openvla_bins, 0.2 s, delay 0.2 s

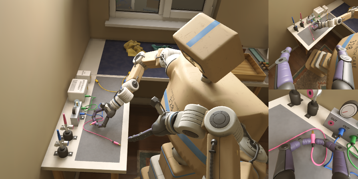R -221 186 1205, -74 66 13, -50 -67 54, 7, tips 0 -13 130, 0 11 130. L 42 119 742, -45 17 88, 70 -55 46, 126, tips 0 75 146, 0 -74 147. Base. Camera 945, 6 -78 -63

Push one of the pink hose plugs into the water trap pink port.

120 125 132 129 147 147 0 128 128 128 128 128 128 128 128 128 128 128 128 255 128 128 128 128 128 128 128 128 128
